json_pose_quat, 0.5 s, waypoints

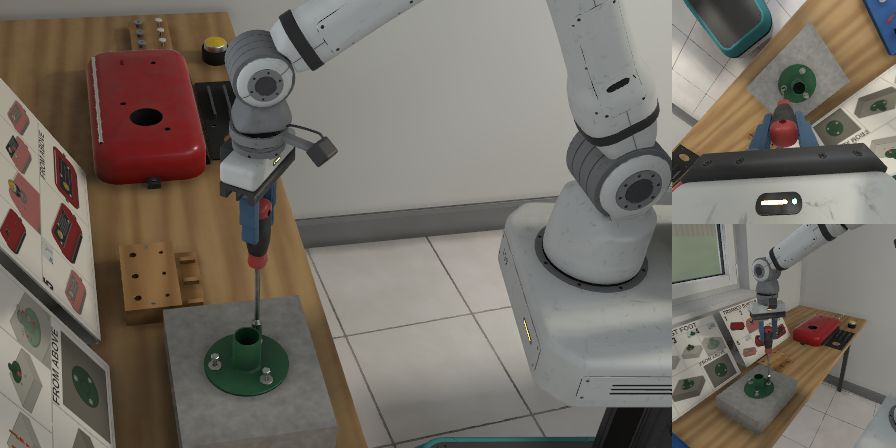R 551 95 279, -2 1 -100, 46 89 0, 31. Base. Camera 573 1061 1065, -10 -77 -63, -100 6 7
{"arm": {"position": [0.551, 0.095, 0.279], "rotation": [0.010, -0.239, -0.971, -0.004], "gripper": 0.031}, "base": [0.000, 0.000, 0.000]}

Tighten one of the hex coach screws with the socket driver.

{"arm": {"position": [0.550, 0.094, 0.270], "rotation": [0.009, -0.407, -0.914, -0.008], "gripper": 0.000}}
